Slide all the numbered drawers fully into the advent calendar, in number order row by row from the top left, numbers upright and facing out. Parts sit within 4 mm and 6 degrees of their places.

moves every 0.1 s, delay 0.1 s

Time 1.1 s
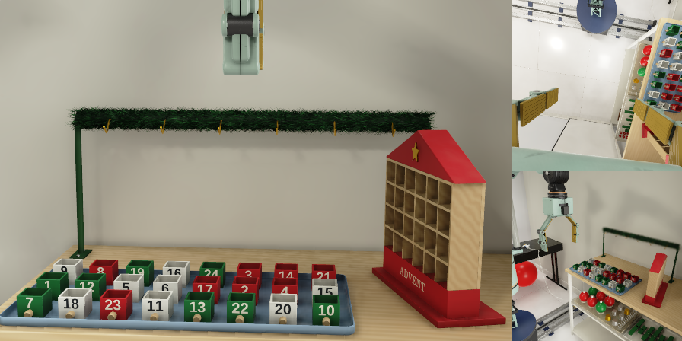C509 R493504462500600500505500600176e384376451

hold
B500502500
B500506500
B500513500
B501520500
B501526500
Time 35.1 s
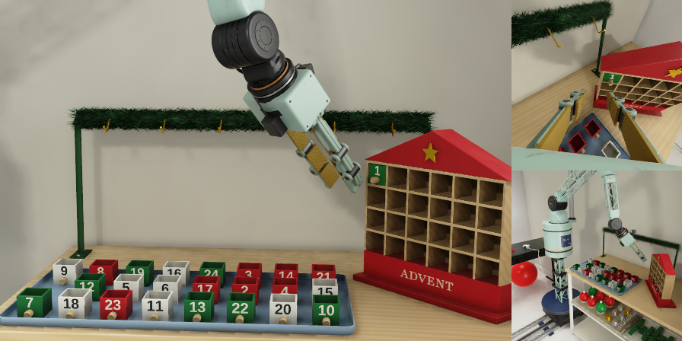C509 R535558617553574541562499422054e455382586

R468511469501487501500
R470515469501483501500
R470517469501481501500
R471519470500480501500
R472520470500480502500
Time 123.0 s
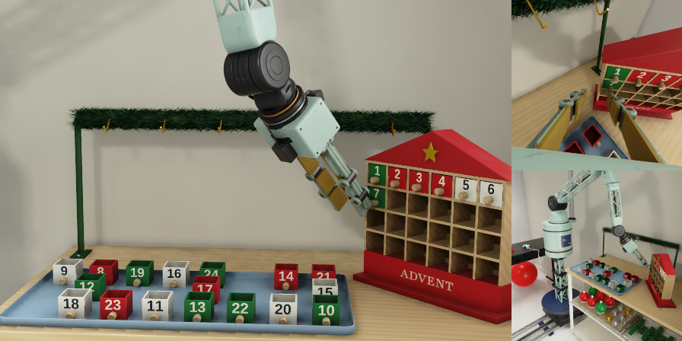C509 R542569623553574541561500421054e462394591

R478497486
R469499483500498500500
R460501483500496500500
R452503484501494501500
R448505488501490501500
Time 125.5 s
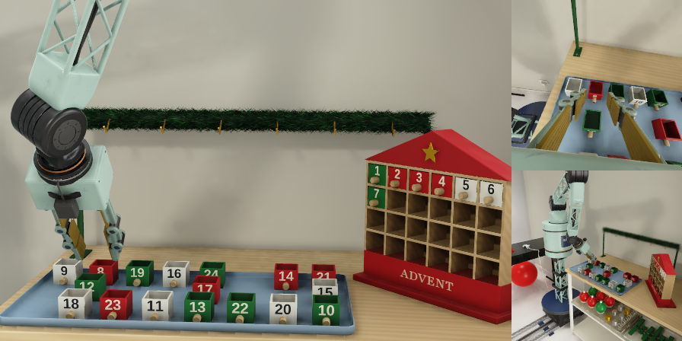C509 R425589606507574567600499491054e456415531

hold
hold
hold
R500505502
R500512504
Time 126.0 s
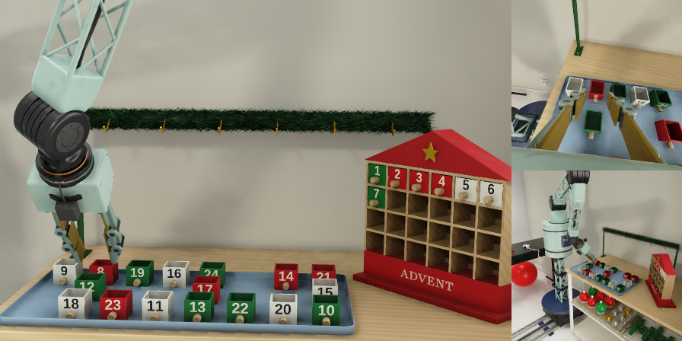C509 R425590607506574567600500492054e457416532

R501518507
R501520508
R500518507
R500514505
R500509503
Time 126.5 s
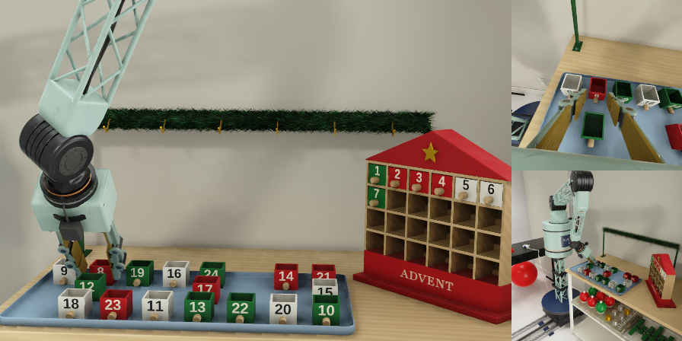C509 R425599611505574567600500492054e463428535

R500505502
hold
hold
hold
R501500500500500500460
R500500500500500500460
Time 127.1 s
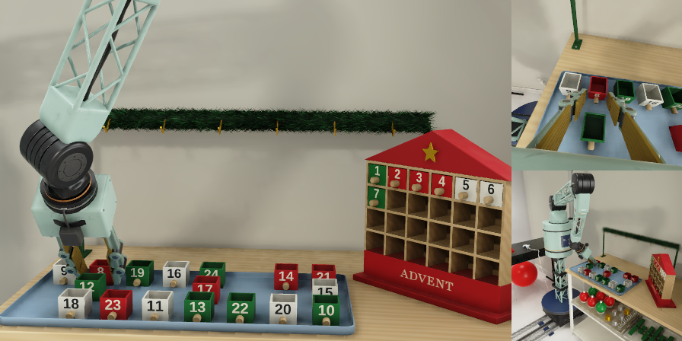C509 R425601611506574567600500492054e464429535

R500500500500500500460
R500500500500500500460
R500500500500500500460
R500500500500500500490
R500500500500500500490
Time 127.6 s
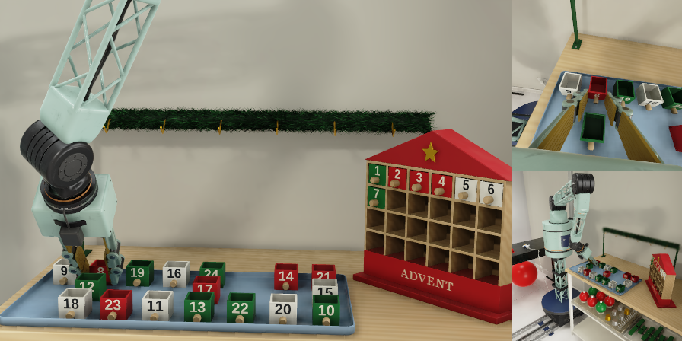C509 R425601611506574567600500492042e464429535

R500500500500500500490
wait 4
R500494498
R500486497
R500475495
R501468494
R508465492
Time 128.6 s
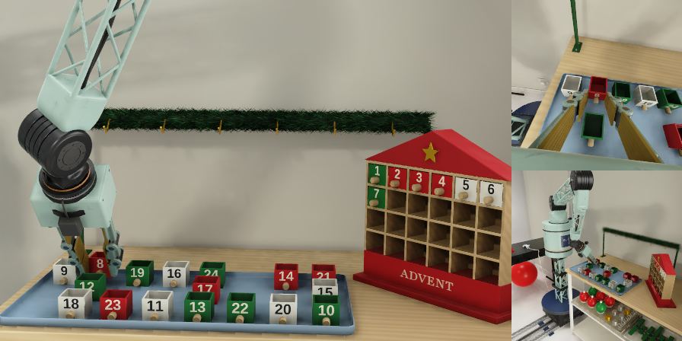C509 R426593609506575566600499491042e459417535

R519466492501501501500
R533472493502503501500
R544479494502505500500
R552486494502509498500
R554490495503512498500
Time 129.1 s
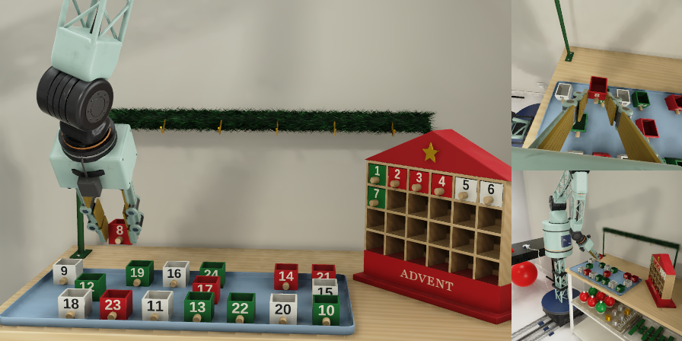C509 R441578605509574566599501486042e452398541

R553492495503514497500
R554493495502514497500
R554494495502514497500
R554493496502514497500
R554493495502514497500
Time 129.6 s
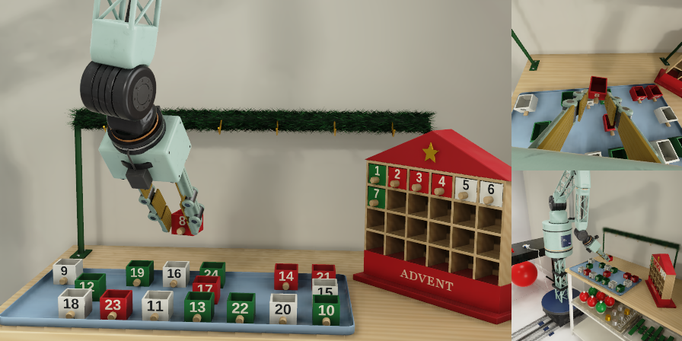C509 R470574602524572565593501464042e453395546

R554493495502514497500
R554494495501515497500
R554494496501515497500
R554493495501515496500
R554493495501514497500
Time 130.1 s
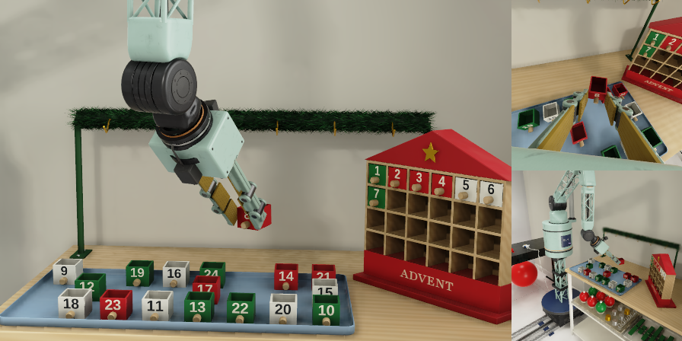C509 R498570599541569559582501443042e455394553

R554493496502514497500
R554493496501514497500
R554494497501513497500
R553495500501512498500
R549497503500510498500
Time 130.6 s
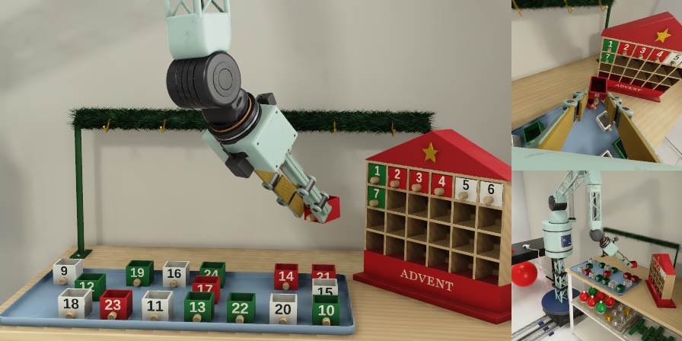C509 R527566596554567551568502427042e458395561

R544497506500507498500
R536499508
R528501510
R518502510499502498500
R511502508
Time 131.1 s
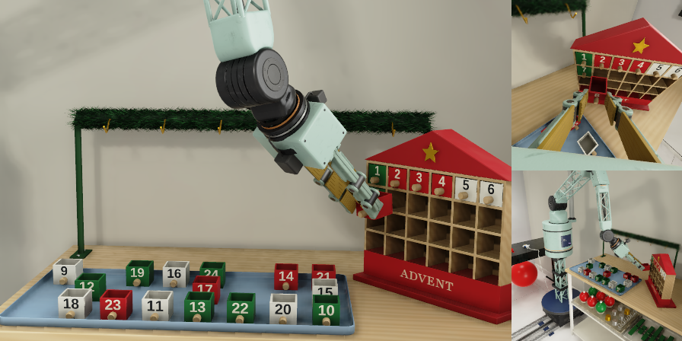C509 R547566600558566548562501422042e462398568

hold
R501501502
hold
R500501500
hold
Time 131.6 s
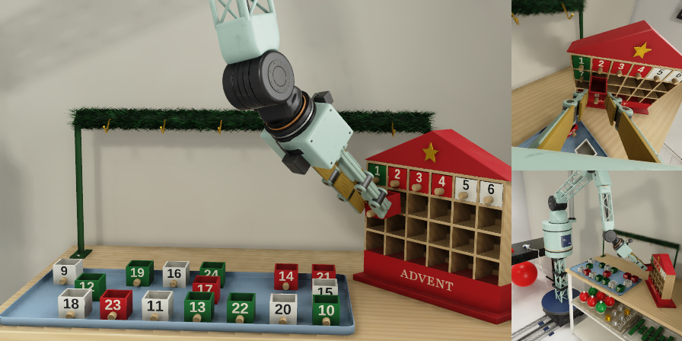C509 R549566601560565546561500421042e462398570

hold
R502500502
R505500504
R506500505
R506499505
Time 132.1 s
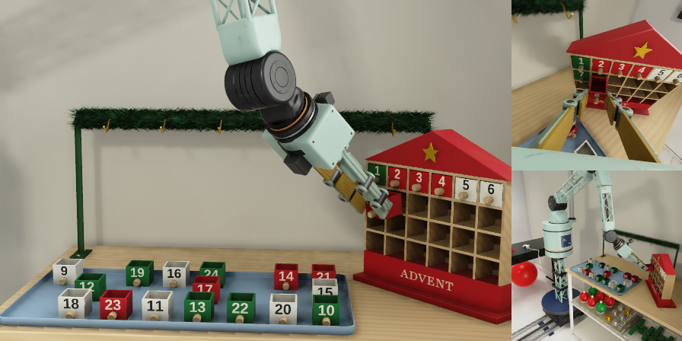C509 R550566602559566546562500421042e463399571

R505499504
R505499503499500502500
R506498505497500504500
R508497507496500505500
R510497509495501504500
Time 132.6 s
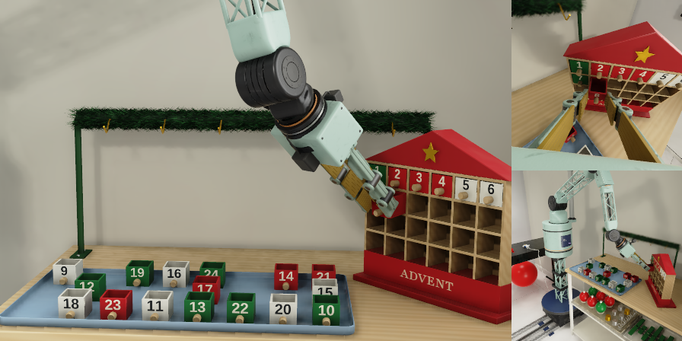C509 R553565605557569545562501421042e463397575

R511497508496501504500
R509498507
R508499506498500501500
R504500503499500500500
hold
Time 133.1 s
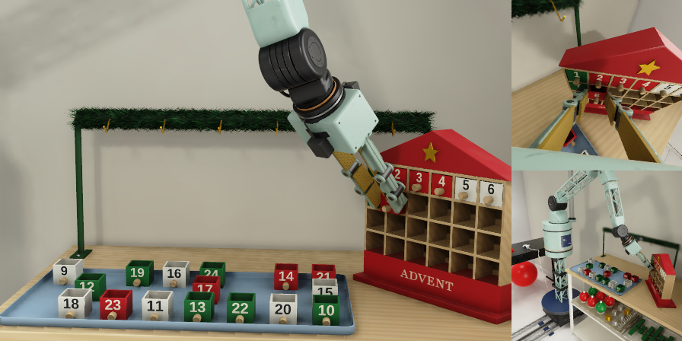C509 R558564609553574542562500421042e463396581

hold
R500500500500500500511
hold
hold
hold
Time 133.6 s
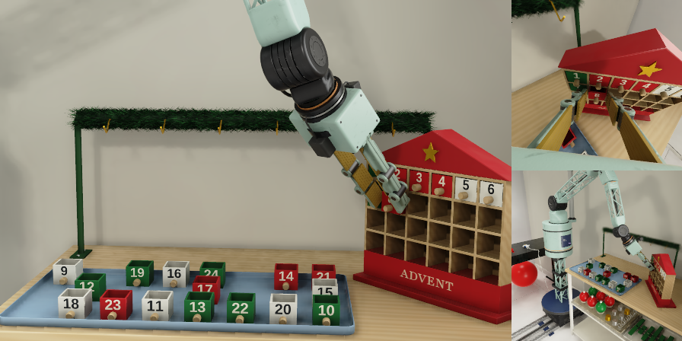C509 R558565609553574541561500421054e463396581

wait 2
R497500497
R493500495
R489501493
R485503494
R482505500
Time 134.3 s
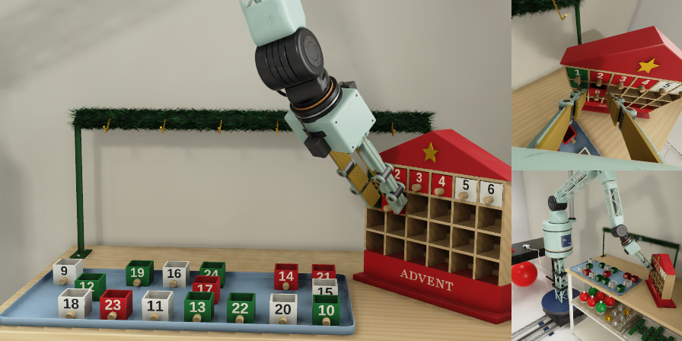C509 R555565606554574541561500421054e462395579

R481508506
R484511510
R490511511
R499506509
R505501507
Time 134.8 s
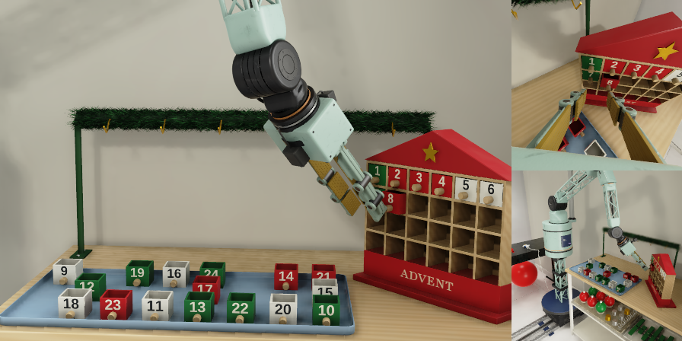C509 R547569610554574541561499421054e463396581

R508499507
R508499507
R506500505
R503500503
hold
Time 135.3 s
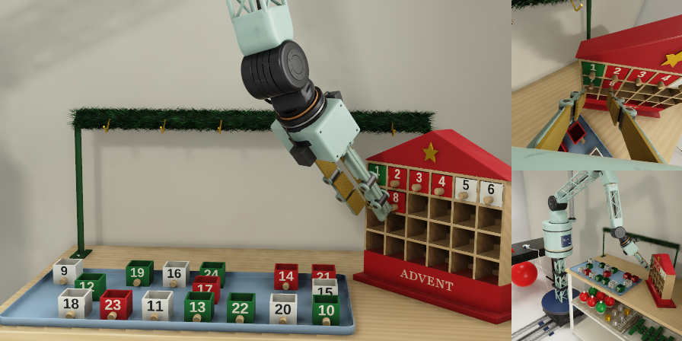C509 R551569613553574541562500421054e463397583

R501500500
hold
hold
R495499496
R488498491
R478497486
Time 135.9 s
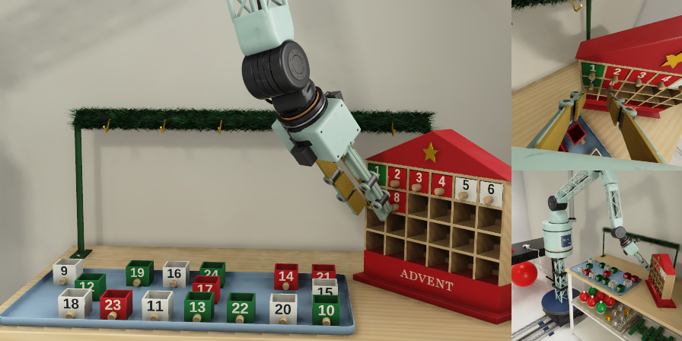C509 R550569612553574541561500421054e463396582

R469498485501499500500
R458500486501497500500
R451502488500495501500
R447505493500493501500
R446506497501491501500
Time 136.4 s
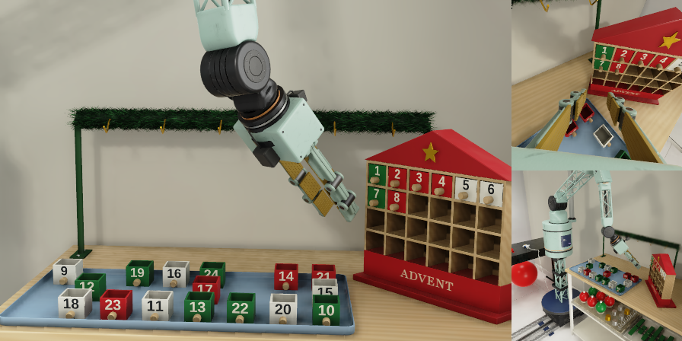C509 R529568605553573543564499423054e459391573

R446507499501488501500
R446507499501487502500
R446507500502487502500
R446507500502487502500
R445508500502486502500
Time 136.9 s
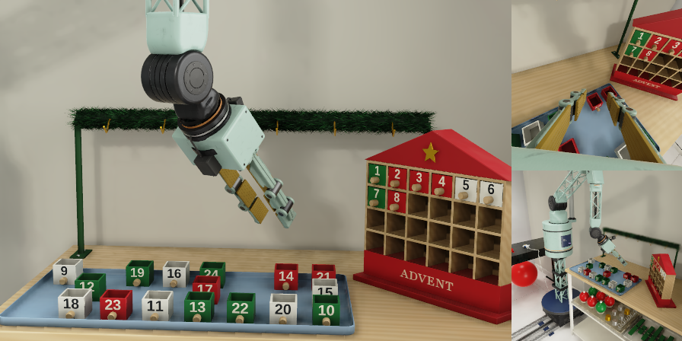C509 R500572605544573552578498437054e456392561

R445508500501486502500
R446508500501487502500
R445507500502487502500
R445507499502487501500
R445507499501487501500
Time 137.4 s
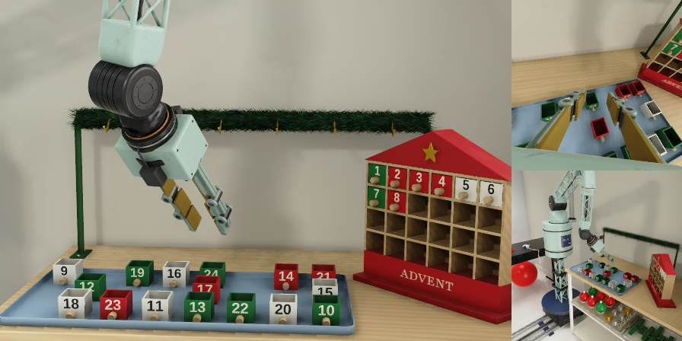C509 R470575605531573561590499455054e455397548

R445508500501486502500
R445508500501486502500
R446508500501487502500
R445507500501487502500
R445508500500487503500
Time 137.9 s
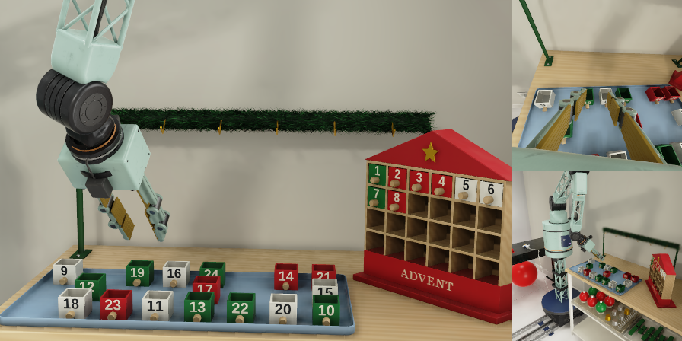C509 R441579605518572567597498476054e453405534

R446509500500489502500
R449511502500491502500
R455512501500493502500
R464513503
R473514504500497502500
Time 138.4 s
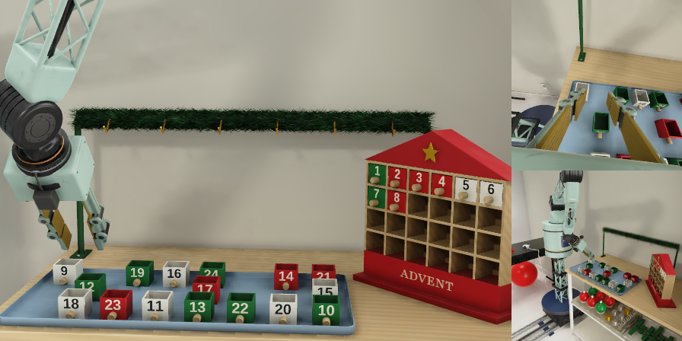C509 R415584606509572569599498490054e452418520

R484514504
R492510504
R497505503
hold
hold
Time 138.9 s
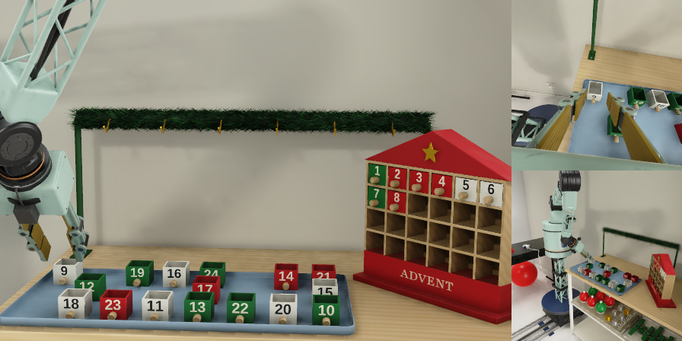C509 R409589608506572569600499492054e453426519

hold
R499502501
R498504503
R498506505
R498508506
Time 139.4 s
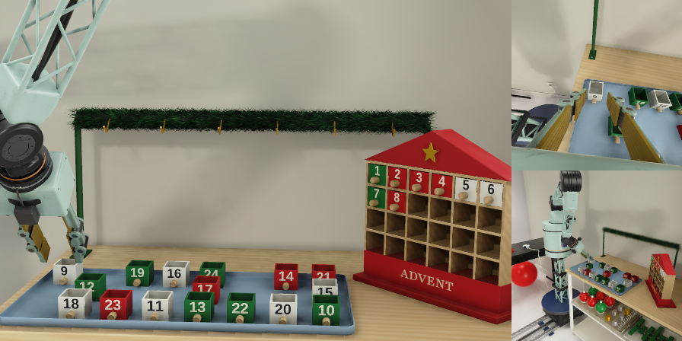C509 R408590609506572569600500492054e455428520

R498512506
R500514506
R500513506
R501511504
R500508502
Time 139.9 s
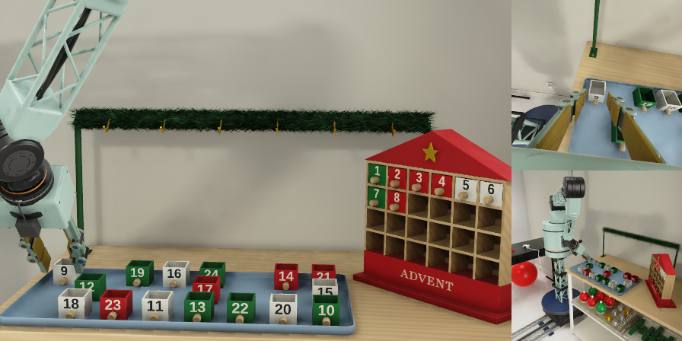C509 R408597612506572569600500492054e459437522

R500504501
hold
hold
R500500500500500500460
R500500500500500500460
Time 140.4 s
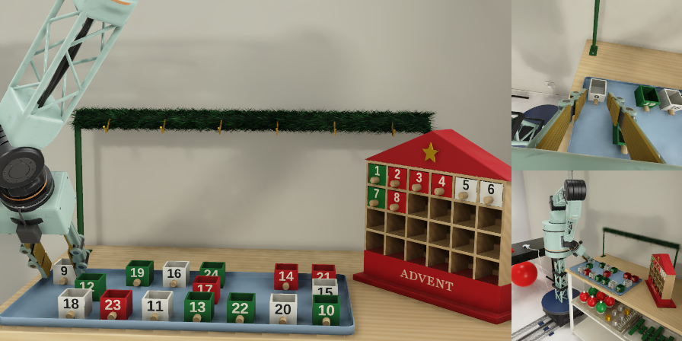C509 R408598612506572569600500492054e459439522

R500500500500500500460
R500500500500500500460
R500500500500500500490
R500500500500500500490
R500500500500500500490
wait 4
R501494498
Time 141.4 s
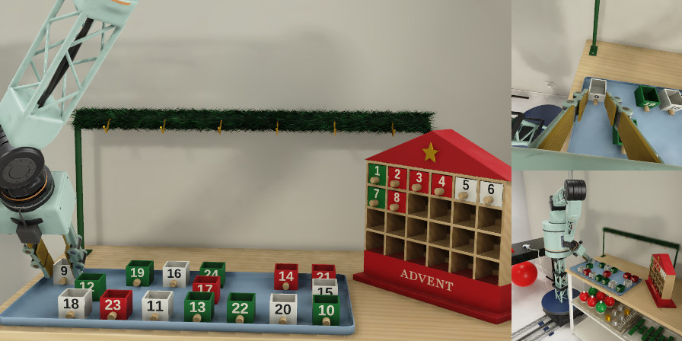C509 R408598612506572569600500492043e459439522

R502486496
R504479493
R508475491
R510473490
R510473491
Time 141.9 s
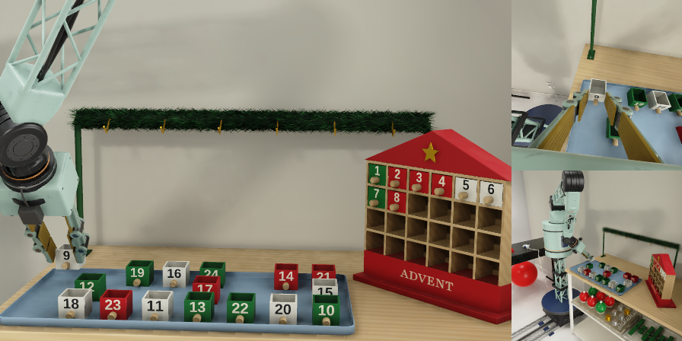C509 R411587608506572569600500492043e454421522

R515474494501501500500
R520476497501502500500
R528482497501503500500
R536488495502505499500
R544492493502507499500
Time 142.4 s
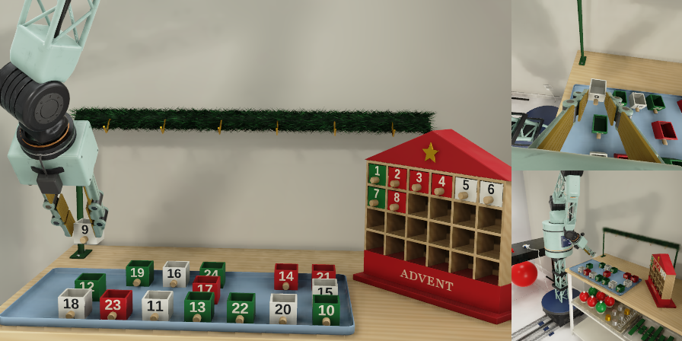C509 R424576605508572569599501488043e449403529

R550493492502509498500
R553494493502511498500
R553494492502512497500
R553495492502512497500
R553495491502512497500
